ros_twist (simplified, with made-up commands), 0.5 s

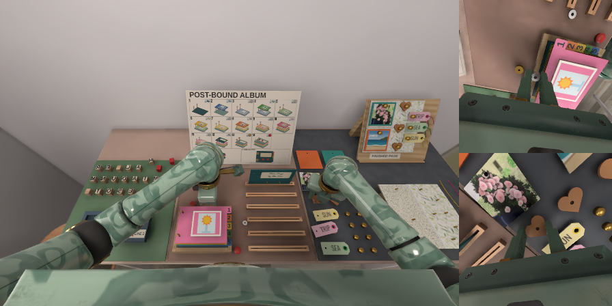R 379 -322 810, 5 -8 -100, -47 -88 5, 35. L 348 58 898, 1 1 -100, -100 0 -1, 14. Base. Head 0 54. Camera 107 0 1472, 58 0 -81, 0 -100 0

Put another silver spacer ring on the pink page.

right_twist: {linear: {x: -0.007, y: 0.006, z: 0.000}, angular: {x: -0.09, y: -0.26, z: -0.43}}
right_gripper: {position: 0.031}
left_twist: {linear: {x: -0.174, y: 0.139, z: 0.040}, angular: {x: 0.00, y: 0.00, z: 0.00}}
left_gripper: {position: 0.000}
cmd_vel: {linear: {x: 0.000, y: 0.000}, angular: {z: 0.000}}
head: {pan: 0.00, tilt: 0.00}
